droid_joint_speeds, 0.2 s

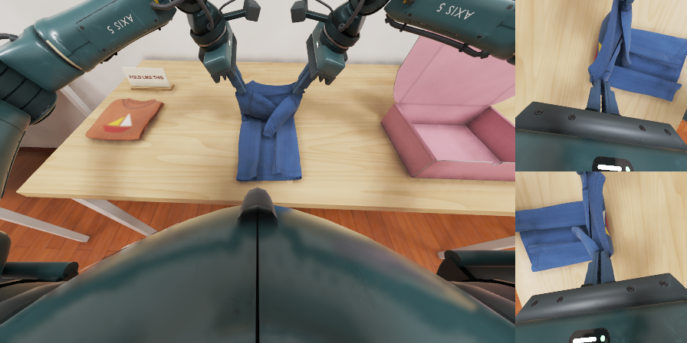R joints 102 40 -90 96 -81 72 -36, 528 -104 930, 25 34 -90, 96 0 27, 3. L joints 91 28 -75 90 -92 82 -30, 534 43 930, 24 -33 -91, -97 -1 -26, 5. Torso joints 250. Base. Head 0 55. Camera 101 0 1167, 57 0 -82, 0 -100 0

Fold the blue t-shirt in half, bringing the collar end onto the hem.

[-0.01, -0.01, 0.00, -0.02, 0.00, 0.00, -0.01, 0.99, 0.00, -0.01, 0.00, -0.02, 0.00, 0.00, -0.01, 0.95, 0.000, -0.220, 0.001, 0.00, 0.00, 0.00]
